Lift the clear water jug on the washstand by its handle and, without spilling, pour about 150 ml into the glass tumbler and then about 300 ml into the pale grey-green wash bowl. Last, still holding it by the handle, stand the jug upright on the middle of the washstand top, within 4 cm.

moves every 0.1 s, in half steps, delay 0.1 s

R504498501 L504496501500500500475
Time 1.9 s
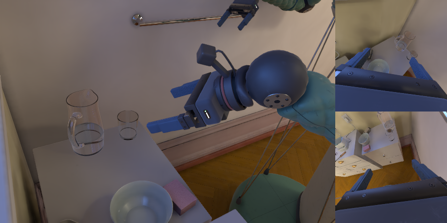C535 R572577525443566450447518583110e697565633 L506573358424555534536492593110e663591353

L499498504498502500500
L492500509496504499500
L480502516491510496500
L468506528485518493500
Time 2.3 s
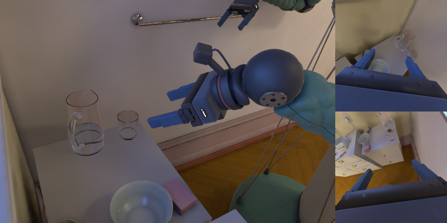C535 R573578525443566450447518583110e697565633 L504573360426557535539494592085e660590351

L453512537481524492500
L443518545479528492500
L439520548480530490500
L436522550480532490500e397464454
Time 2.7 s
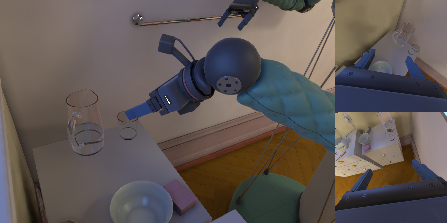C535 R572578525443566450447518583110e697565633 L494577367436566539554503584085e650585342

L434524553480532490500e389464462
L436526552482532490500e392462469
L436528552483534492500e389458475
L436530552485536493500e387458482
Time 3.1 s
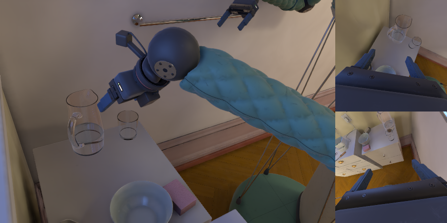C535 R572578525443566450447518583110e698565633 L479583378451576543573508568085e628578333

L436534550486536491500e387462495
L437534548486536491500e387464505
L439538546487536493500e390468516
L443540545489536494500e394474527
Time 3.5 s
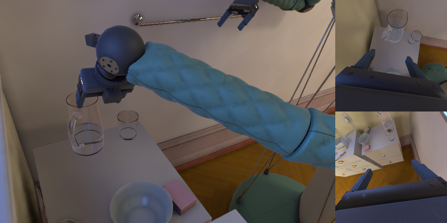C535 R572578525443566450447518583110e698565633 L463593390470584545590509543085e601568332

L448540544491538492500e398480538
L451540541491538492500e400484546
L455542538493538492500e405486554
L460544534495538493500e412488559
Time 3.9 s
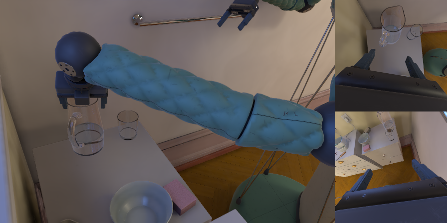C535 R572578525443566450447518583110e698565633 L452603398488588546599505515085e581564340

L467542530495534493500e420490559
L475540523497530495500e431494557
L485530515499524496500
L494518511498516498500
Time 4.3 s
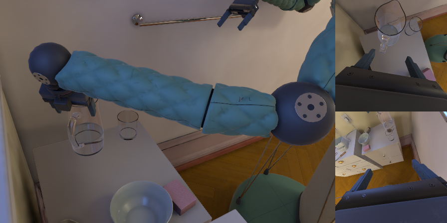C535 R572578525443566450447518583110e698565633 L446612403503589546600501493085e569562350

L499506506498508500500
hold
L502496500500500500500
hold
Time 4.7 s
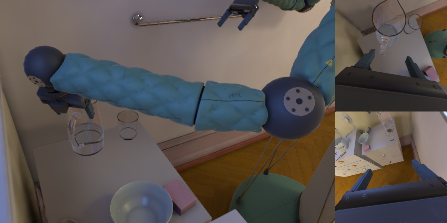C535 R573577525443566450447518583110e698565633 L445613404505589545599500489085e567562351

hold
L500500500
L493508503
L487524505
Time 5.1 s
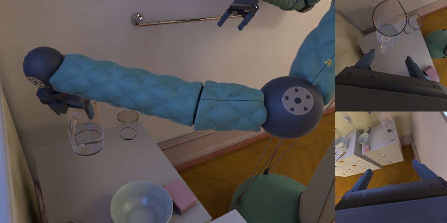C535 R573578525443566450447518583110e698565633 L445614404505589545599500489085e566562352

L482544506
L482566508
L485580513500502500465e471518561
L491582514e477518561
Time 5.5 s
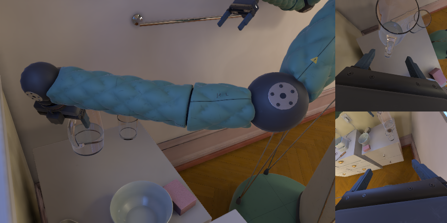C535 R573578525443566450447518583110e698565633 L441626406505589545599500489085e563563357

L497574516e483514554
L502556511e485510542
L505546513e485510540
L504532511
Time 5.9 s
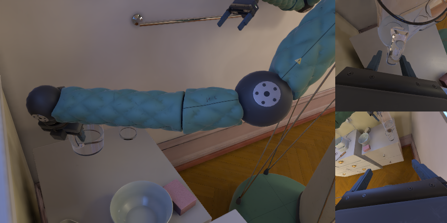C535 R573578525443566450447518583110e698565633 L440642409506589545599500488050e560567367

L504524511
R502498500 L503512507
L504504503
hold
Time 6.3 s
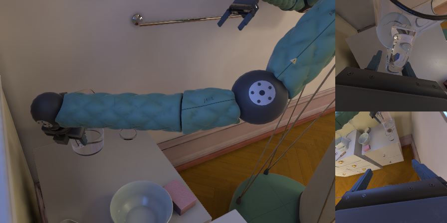C535 R573578525443566450447518583110e698565633 L440646410506589545599500488050e559568370

L504496501500500502460
L502494500500500502460
L502494500500500500460
L504496501500500500463
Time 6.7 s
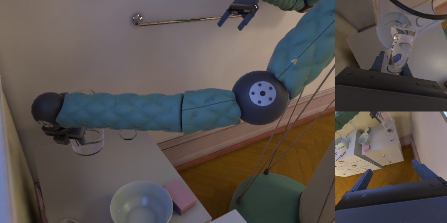C535 R573577525443566450447518583110e698565633 L440646410505589545599500488021e560568369

L504496501
hold
hold
hold
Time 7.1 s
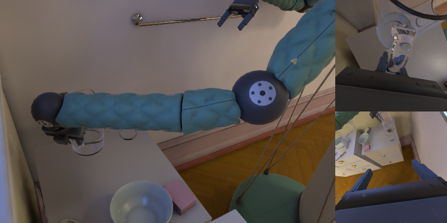C535 R572578525443566450447518583110e698565633 L440646410505589545599500488021e560568369

hold
hold
hold
hold
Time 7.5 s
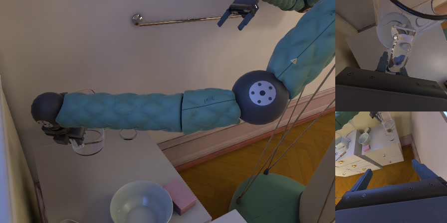C535 R572577525443566450447518583110e698565633 L440646410505589545599500488021e560568369

L504492503498498500500
L503488507496498501500
L504480511489500502500
L503470515485500503500
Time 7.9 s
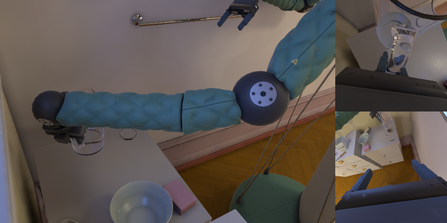C535 R572578525443566450447518583110e698565633 L440645411505591542599500489021e560568368

L504460519481500502500
L506450520479500502500
L504446519483500503500
L503444517491500502500e488492510
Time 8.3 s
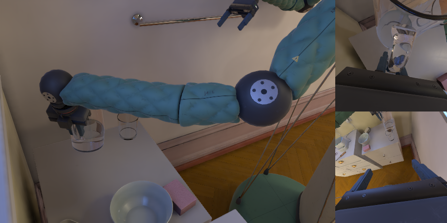C535 R572578525444566450447518583110e698565633 L440639414503597525599500489021e560566366

L503448515500500500500e488498516
L506458511e489498514
L505474505506500501500e489500512
L504482503506500501500e489498514
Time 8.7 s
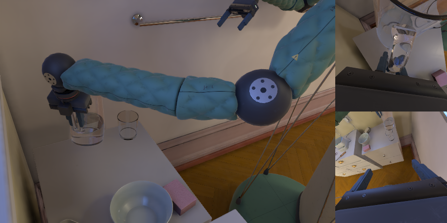C535 R572577525443566450447518583110e698565633 L440632416502598520599500489021e560565365

Le488500516
L502486502
L504488501
L511486496504496499500
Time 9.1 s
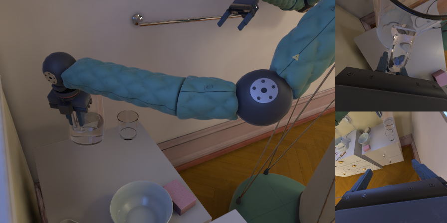C535 R572578525443566450447518583110e698565633 L440633417502598520599500489021e560565365

L521482490502492500500
L530480486500490500500
L539480482498488500500
L550480478494482499500
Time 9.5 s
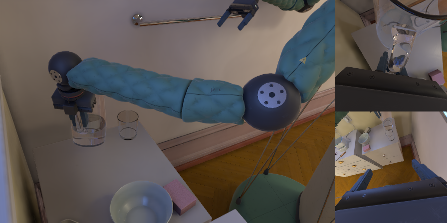C535 R572577525443566450447518583110e698565633 L445632414501599516600500495021e562565361

L561478474492476500500
L573476474490472498500
L579476476488470498500e542508466
L579476484486468497500e538512475
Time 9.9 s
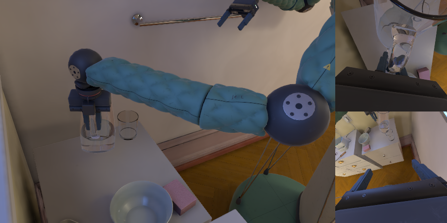C535 R573577525443566450447518583110e698565633 L458629408499600505599500513021e571565351

L578478490486468497500e535510481
L577480496489468496500e528508485
L575482502489468494500
L576482510487468493500e515506495
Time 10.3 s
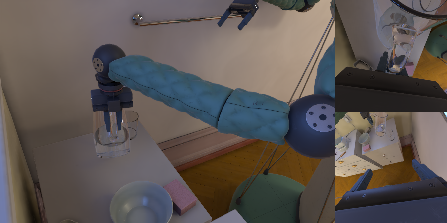C535 R572578525444566450447518583110e698565633 L475627406504599489592500539021e581566344

L574482516487468493500e499488487
L571484521489468492500e486472481
L569484523488468491500e475464481
L565482530488468491500e470468489
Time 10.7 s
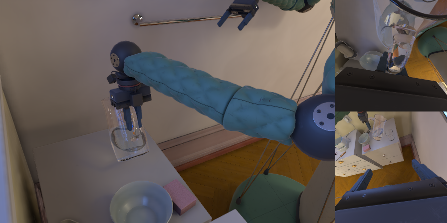C535 R572577525443566450447518583110e698565633 L490626409515597479581500559021e579562340

L566484536488468489500e466472497
L563484542490468488500e466476505
L560486545490468488500e465478511
L557486549490468488500e462482515
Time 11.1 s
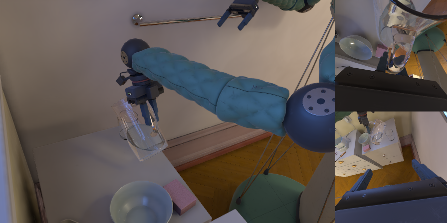C535 R572577525443566450447518583110e698565633 L502625415529592475567499575021e575557339

L556486553490468488500e461486518
L552484554490470488500e461484522
L544486552492474488500e461482522
L532488542493480492500e463482519
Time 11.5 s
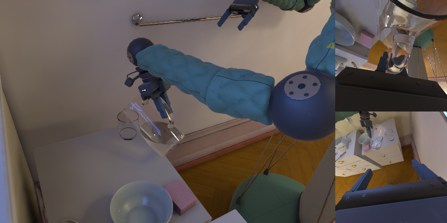C535 R572577525443566450447518583110e698565633 L515624427546585476546499589021e566552342

L524488534497484495500e468486516
L517488526497488495500e474488515
L514488521499490496500e480494516
L507490514e487498514
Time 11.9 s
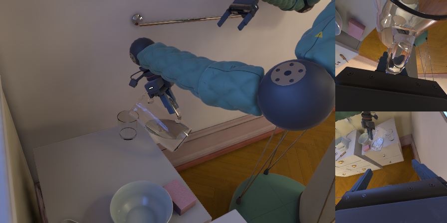C535 R572577525443566450447518583110e698565633 L519624432552583478538500592021e563550343

L503490507500498500500e492502511
Le492504511
hold
hold
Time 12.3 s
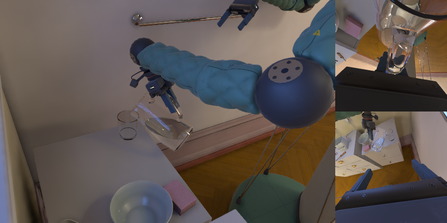C535 R572578525443566450447518583110e698565633 L520624433553582479537500593021e562549344

hold
hold
hold
hold
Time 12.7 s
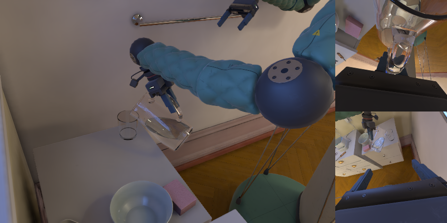C535 R572578525443566450447518583110e698565633 L519624433553582479537500593021e561549343

hold
hold
hold
hold
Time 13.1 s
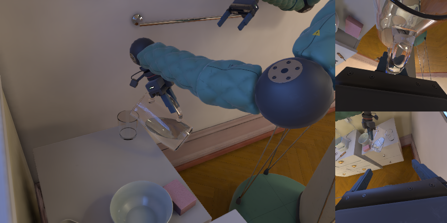C535 R572578525443566450447518583110e698565633 L519624433553582479537500593021e562549343

hold
hold
hold
hold
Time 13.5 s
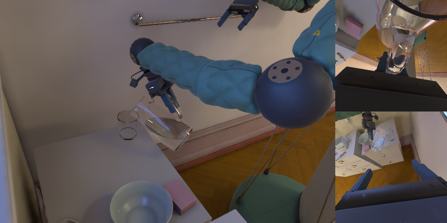C535 R572578525443566450447518583110e698565633 L519624433553582479537500593021e562549343

L497480504497500495500e484498517
L493472505494500489500e470492526
L486462509494500482500e458486534
L481458510494500480500e453482537
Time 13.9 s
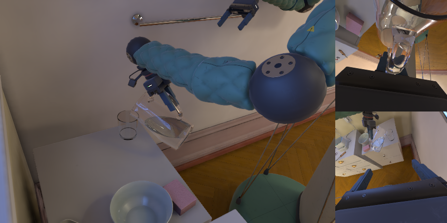C535 R573578525443566450447518583110e698565633 L519622433558578477537500593021e559548345

L482460508493500484500e458482536
L487468505494500489500e467486530
L493476505495500493500e472488525
L497482504499500496500e475488519
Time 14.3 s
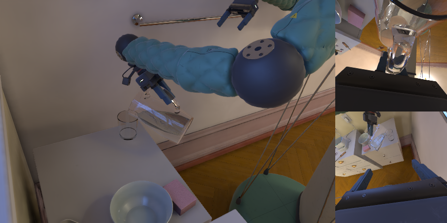C535 R572578525444566450447518583110e698565633 L515616435568569474536500593021e552545351

L498484502499500496500e478488516
Le480488516
L498488502e480488516
L497486504498500498500e480488516
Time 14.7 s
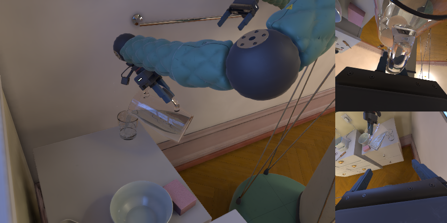C535 R572577525443566450447518583110e698565633 L515615435569567473537500593021e549541351

Le480490518
L499486504498500498500e482490517
Le482490517
L500488502498500498500e482490517
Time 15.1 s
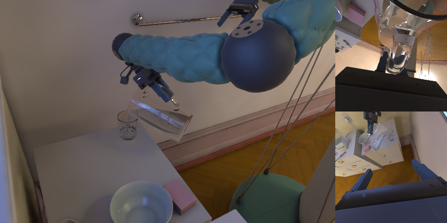C535 R572578525443566450447518583110e698565633 L514614435570566473536500593021e546538352

L500488502e482490517
L500488502498500498500e482490517
L500486502e482490519
L498488502498500498500e482490519
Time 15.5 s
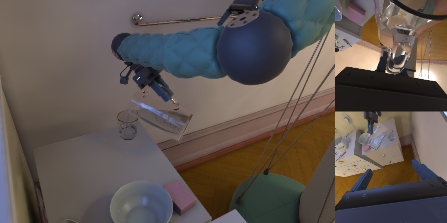C535 R572578525443566450447518583110e698565633 L514614435571565473536500593021e544535353

L498488502e482488517
L500488502498500498500e482490519
L500486502e482490519
L500488502498500498500e481490521
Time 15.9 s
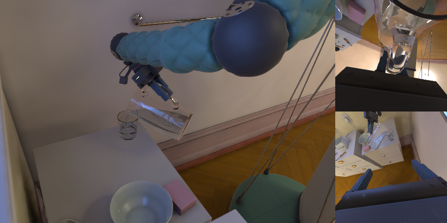C535 R572578525443566450447518583110e698565633 L513613436572564472537500593021e542532353

L500488502498500498500e482490519
L500486502499500496500e481490521
L500488502e484492519
L498488502498500498500e484490519
